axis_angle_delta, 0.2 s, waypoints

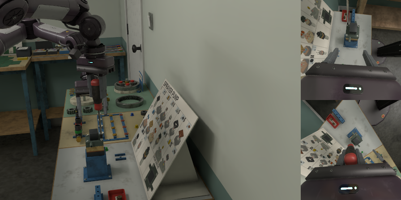R 486 41 301, -1 0 -100, -85 53 1, 29. L 456 167 187, 4 -57 -82, -100 -7 0, 78. Base. Camera 547 -1034 646, 9 94 -33, 99 -11 -3

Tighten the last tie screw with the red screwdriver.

right position: 0.0 0.0 0.1; rotation: -0.01 0.00 1.00 51.0; gripper: 0.0
left position: -0.1 0.1 0.1; rotation: 0.93 -0.17 0.34 0.2
base: 0.0 0.0 0.0
